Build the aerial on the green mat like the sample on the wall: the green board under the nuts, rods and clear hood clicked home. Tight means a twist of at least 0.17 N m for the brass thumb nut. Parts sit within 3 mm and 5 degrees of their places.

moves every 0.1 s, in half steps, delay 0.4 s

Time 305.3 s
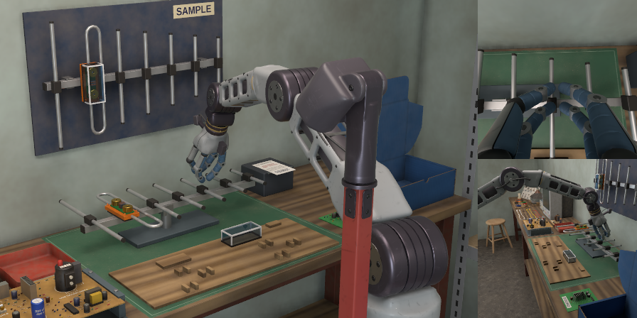C518 R476667739474591533578500562003t518490647i518509647m482510648r482489648e531590635

R507528509
R500532504
R497536501r500499500
R497540501
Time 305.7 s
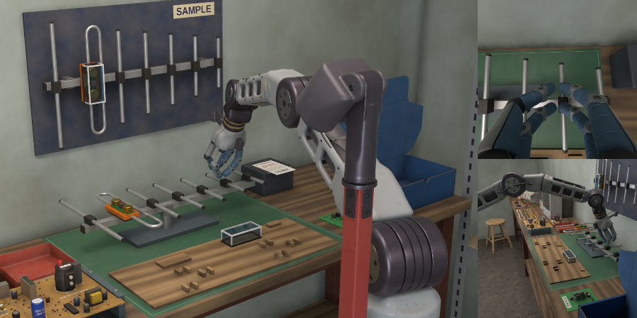C518 R486668747474591533578500562003t518490647i518509647m482510647r482491647e536595640

R498540499m500502501
Rr500499502
R498538499
Rm500503503r500499503
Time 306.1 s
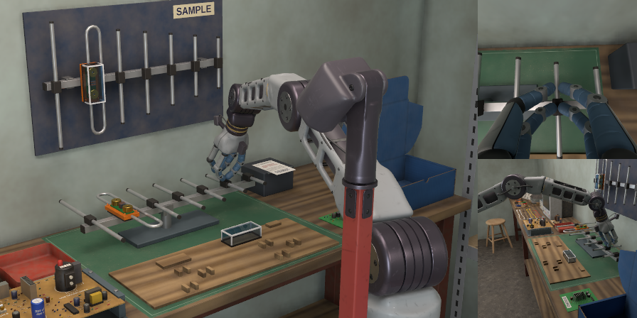C518 R487671749474590534578499562003t518490647i518509647m482508645r482491645e536598641

R498534499
R499516497r500498504
R503496499m500503504
R509484504
R520476514m500503502r500496502
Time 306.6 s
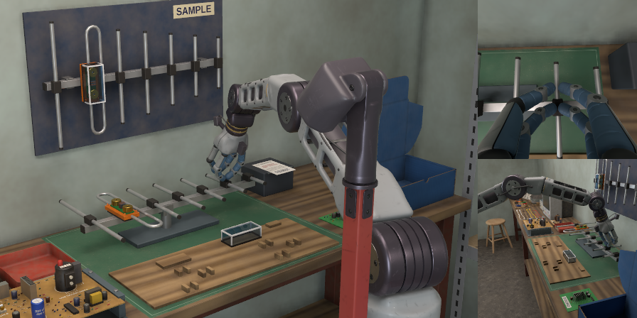C518 R487671749474591533578499562003t518490647i518509647m482509645r482492645e536598641

R542480535m500499499r500500499
R562490552m500498498
R567504554r500501498
R556508543
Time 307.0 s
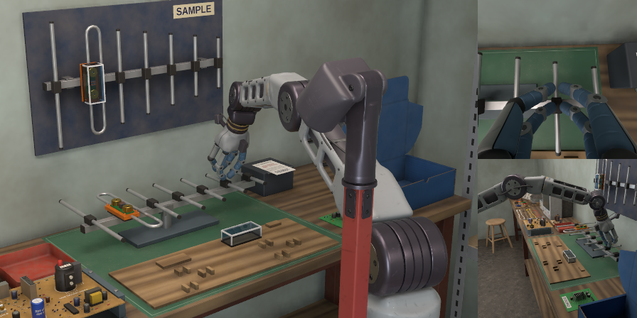C518 R489669749474591533578500562003t518490647i518509647m482511649r482490648e537597641

R532522527
R512530513
R500536506
R499536502
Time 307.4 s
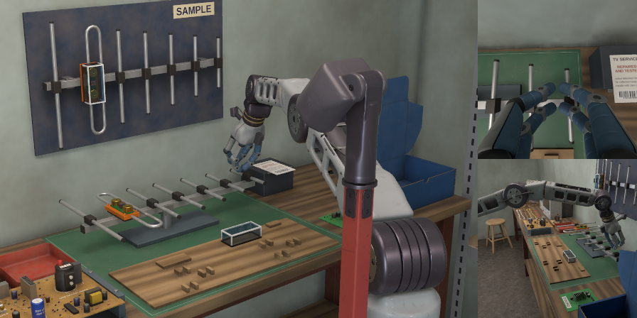C518 R501668759474591533578500562003t518490647i518509647m482509647r482491647e543608648

R497536501
Rm500503503r500503500
R498532499497500501500m500504504r500504500
hold
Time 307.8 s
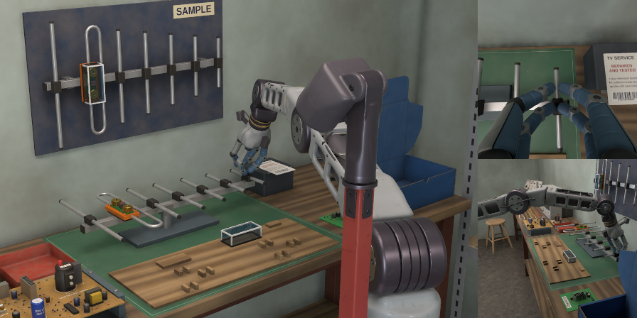C518 R503671761474590534578499562003t518490647i518509647m482507644r482488647e544612649

Rm500505504r500505499
R498522499r500505499
R499502497m500506505
R499486491499496502500t500497500i500504500m500511505r500501499
